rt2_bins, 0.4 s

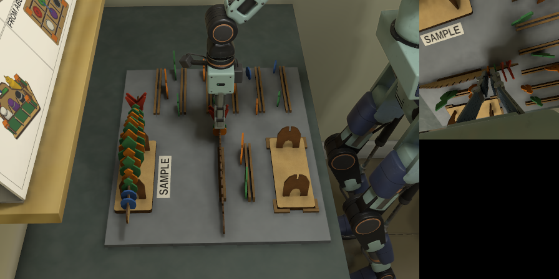R 551 116 92, 1 1 -100, -8 -100 -1, 8. Base. Camera 672 1150 1097, -6 -69 -72, -99 10 -1

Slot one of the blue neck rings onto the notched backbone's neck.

0 124 119 147 128 128 121 221 128 128 128
